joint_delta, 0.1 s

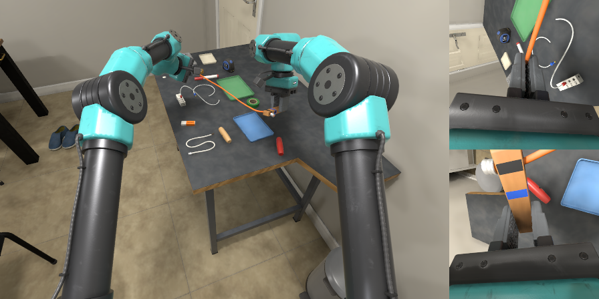R joints -13 54 60 -14 93 65, 710 -169 1003, -37 -2 -93, 66 70 -28, 21. L joints -4 60 44 28 39 28, 921 148 1011, 60 -56 -57, -42 38 -82, 3. Camera 49 2 1500, 67 2 -74, 3 -100 0

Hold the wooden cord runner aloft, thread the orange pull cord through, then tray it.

R500500500500500500480 L501502496499503500498
